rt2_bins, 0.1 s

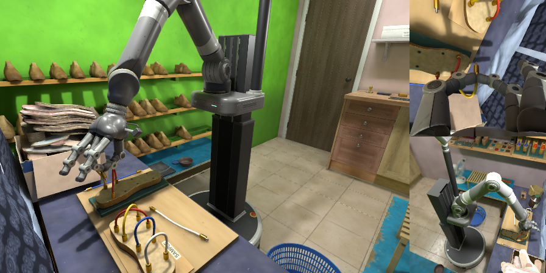R 681 110 164, 40 11 -91, 83 37 41, 0, tips 0 -13 160, 30 94 176, 0 6 162, -30 95 177. Base. Camera 861 732 498, -66 -66 -36, -71 70 3

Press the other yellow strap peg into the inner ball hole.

0 123 129 127 116 122 149 255 128 128 128 128 128 128 128 128 128 128 128 128 128 128 128
